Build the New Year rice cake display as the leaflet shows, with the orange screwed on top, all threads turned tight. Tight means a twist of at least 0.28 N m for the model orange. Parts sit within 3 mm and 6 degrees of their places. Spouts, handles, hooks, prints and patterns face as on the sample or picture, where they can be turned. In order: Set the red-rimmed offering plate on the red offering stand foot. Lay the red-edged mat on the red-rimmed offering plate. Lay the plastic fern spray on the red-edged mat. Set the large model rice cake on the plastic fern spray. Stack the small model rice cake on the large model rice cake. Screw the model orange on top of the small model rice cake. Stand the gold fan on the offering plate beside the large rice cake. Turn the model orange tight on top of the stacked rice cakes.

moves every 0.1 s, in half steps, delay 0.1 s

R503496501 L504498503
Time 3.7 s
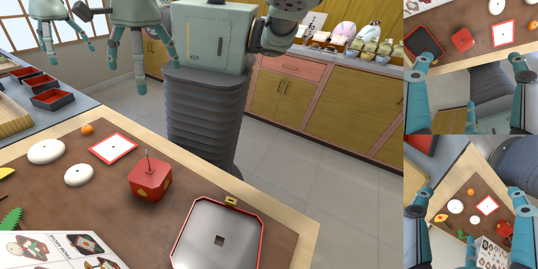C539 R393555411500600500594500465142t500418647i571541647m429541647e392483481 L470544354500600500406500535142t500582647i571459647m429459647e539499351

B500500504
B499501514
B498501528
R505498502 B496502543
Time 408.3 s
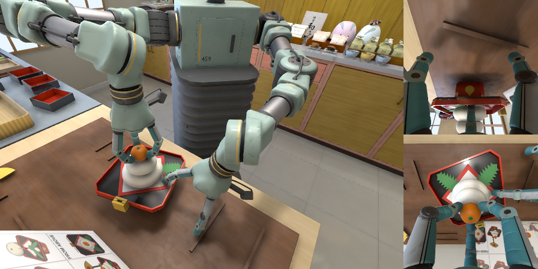C539 R465589336500600500541500409033t500475645i521512646m479513646e404522371 L500615323464592512515519403142t500582647i571459647m427459646e562551373

Lm507500503
hold
hold
Lm507501502
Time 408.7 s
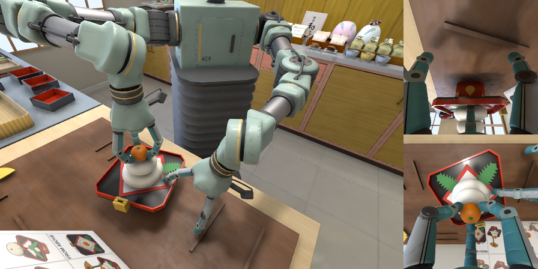C539 R465589336500600500542500409033t500475645i521512646m479513646e404522371 L500615324464592512515519403142t500582647i571459647m428458646e563551373

L502496504499500498500
Ri458479467 L503490505499498498500m507502502
L503486503499492498500
L503484497499482498500
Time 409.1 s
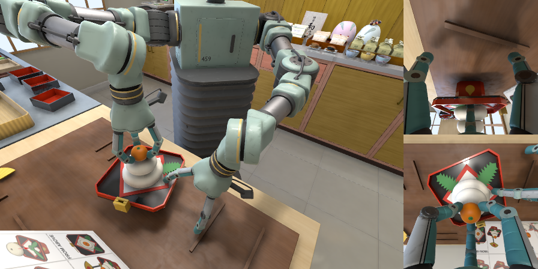C539 R465589336500600500542500409033t500476645i521512646m479513646e404522371 L500614324464592512515519403142t500582647i571459647m430458647e563551373

L498488492500476500500
L494492487500474500500m499501500
L490498489500476500500m495500499
L490504492500480500500m495499498
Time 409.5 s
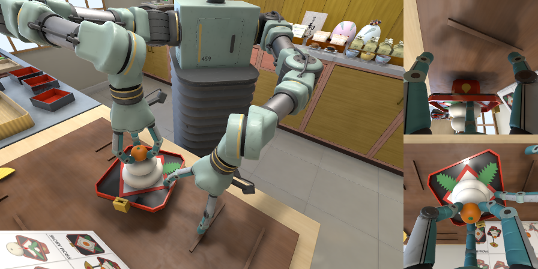C539 R465589336500600500542500409033t500476645i521512646m479513646e404522371 L500613322463593508526519405142t500582647i571459647m435460648e564550373

L491506495
L496508500m498499499
L499506503
L502504504500498500500
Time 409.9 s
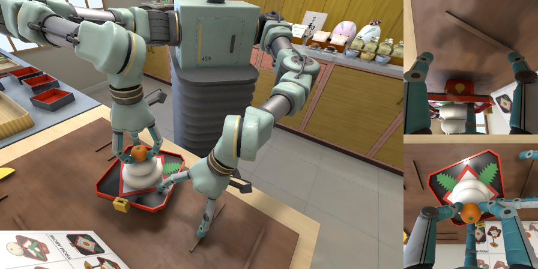C539 R465589336500600500541500409033t500476645i521512646m479513646e404522371 L498614321463593505534519408142t500582647i571459647m430459647e563551373

R500502504
hold
hold
hold
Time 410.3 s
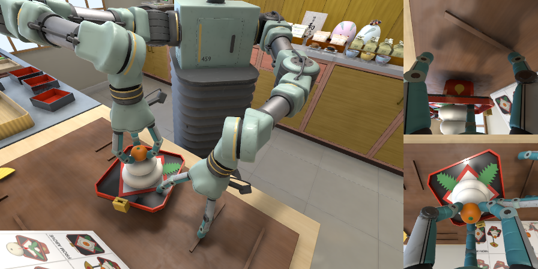C539 R465589336500600499541500409033t500476645i521512646m479513646e404522371 L498615321463593505534519408142t500582647i571459647m428458646e563551373

hold
L504498505498502501500m501501501
L506498504498506501500
L509498505500508500500m502501501
L510496507500510500500
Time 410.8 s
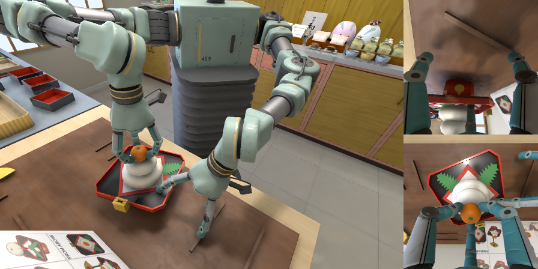C539 R465589336500600499541500409033t500476645i521512646m479513646e404522371 L498615321462593505534519408142t500582647i571459647m428459646e564551373

Rt500531482i458479467m542478466 L508496507499510498500
L508498507499512498500m503500501
L508498507499512498500
L508498507500510500500
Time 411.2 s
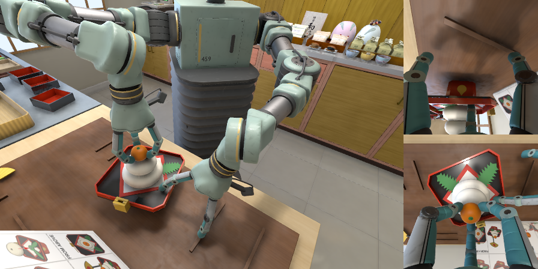C539 R465589336500600500541500409033t500476645i521512646m479513646e404522371 L499614321463593507528519406142t500582647i571459647m428460646e564551373

Lm504500501
hold
Lm504500501
Lm504500501
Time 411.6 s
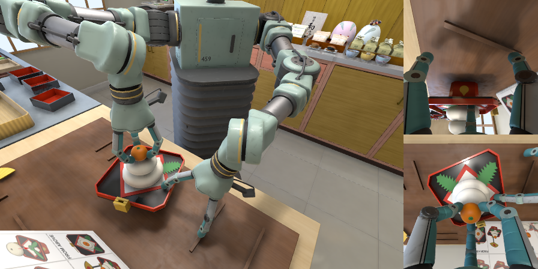C539 R465589336500600500542500409033t500476645i521512646m479513646e404522371 L500614321463593509524519405142t500582647i571459647m428459646e563551373

hold
hold
R501504502
R501506502 L504500505
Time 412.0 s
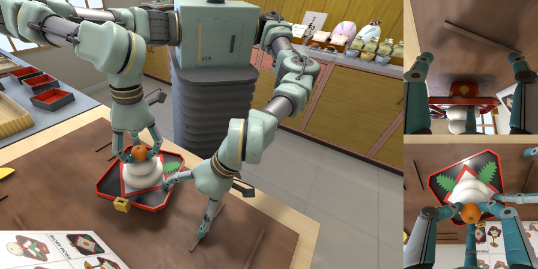C539 R465589336500600500542500409033t500476645i521512646m479513646e404522371 L500614322463593509524519405142t500582647i571459647m429459646e563551373

L507500506499502498500
L508500507499506498500
L508500507500508500500
L506498508500510500500m504501502
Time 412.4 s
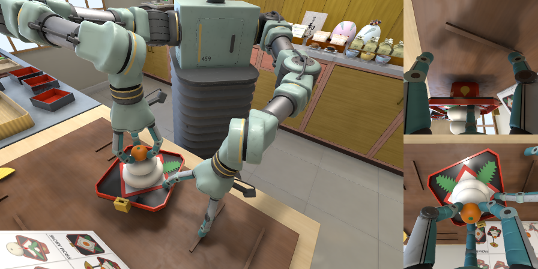C539 R465589336500600499541500409033t500476645i521512646m479513646e404522371 L501615322464593509523519404142t500582647i571459647m428459646e564551373

R499506503 L506498508500510500500
L505498506499510498500m505501502
hold
hold
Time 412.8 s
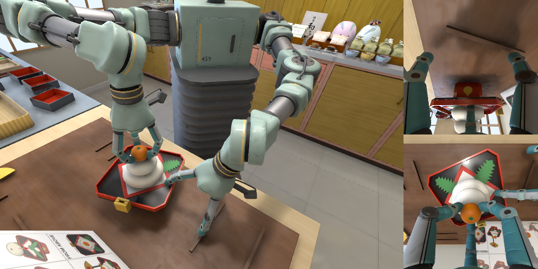C539 R465589336500600499542500409033t500476645i521512646m479513646e404522371 L501615323464593511518519403142t500582647i571459647m428459646e564551373

L502500504m505502502
hold
hold
R499506503500528500500 L503500505
R499506503500558500500 L503500507500502500500
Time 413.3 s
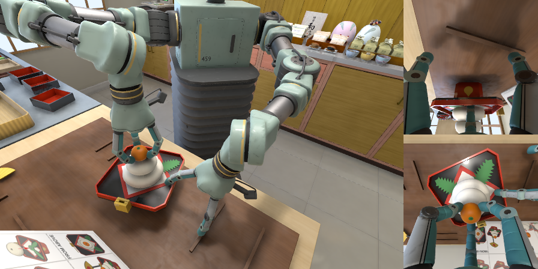C539 R465589336500600499542499409033t500476645i521512646m479513646e404522371 L501615323464593512517519403142t500582647i571459647m429459646e563551373

R499506503500596500500 L504500509500504500500
R499506503500622500500e502512495 L505500511500506500500m506502502
R499506503500640500500t500530483i457480467 L505498511
R499506503500646500500 L506498513
